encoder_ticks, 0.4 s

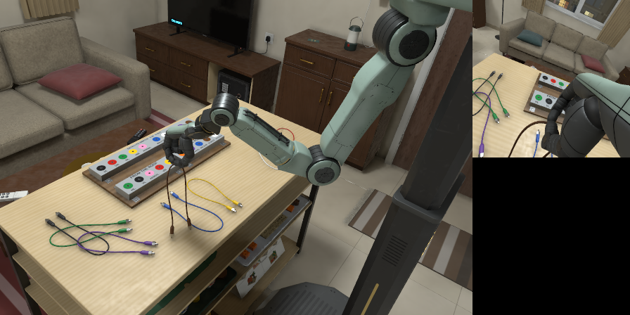R joints -43 11 115 -19 -91 47, 510 344 236, 2 23 -97, 100 -9 0, 0, tips 22 45 129, 25 61 131, 8 54 76, -14 52 68. Torso joints 763. Base. Camera -179 964 931, 49 -65 -58, -76 -64 9
1555,2172,3355,1829,1011,2581,0,22,45,129,25,61,131,8,54,76,-14,52,68,763,0,0,2048

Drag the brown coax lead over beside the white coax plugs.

1615,2173,3440,1752,880,2637,0,23,51,126,27,55,127,8,54,76,-14,52,68,763,0,0,2048
